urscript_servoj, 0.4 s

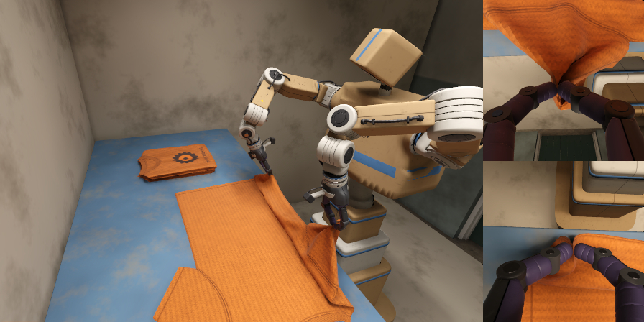R joints 108 10 -128 79 -72 47 62, 346 -199 71, -45 0 -89, 0 100 0, 0, tips 0 1 143, 0 17 145. L joints 128 26 -125 101 -72 40 -112, 357 253 164, -22 0 -98, 1 -100 0, 0, tips 0 2 144, 0 -13 145. Torso joints 453. Base. Camera 816 703 662, -31 -82 -47, -94 34 4
servoj([1.8913, 0.1768, -2.2329, 1.3811, -1.2485, 0.8116, 1.0827]) # right
rq_move(255) # right
set_thumb([0.000, 0.001, 0.143]) # right
set_index([0.000, 0.017, 0.145]) # right
servoj([2.2326, 0.4485, -2.1893, 1.7582, -1.2502, 0.6909, -1.9486]) # left
rq_move(255) # left
set_thumb([0.000, 0.002, 0.144]) # left
set_index([0.000, -0.013, 0.145]) # left
set_torso([0.453])
set_base([0.000, 0.000, 0.0000])

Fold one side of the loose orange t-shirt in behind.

servoj([1.8784, 0.2057, -2.2021, 1.4389, -1.2496, 0.7887, 1.1180]) # right
set_thumb([0.000, 0.023, 0.128]) # right
set_index([0.000, -0.019, 0.124]) # right
servoj([2.2366, 0.4878, -2.1558, 1.8587, -1.2598, 0.7010, -1.8836]) # left
set_thumb([0.000, -0.020, 0.129]) # left
set_index([0.000, 0.021, 0.123]) # left
set_base([0.000, 0.000, -0.0001])
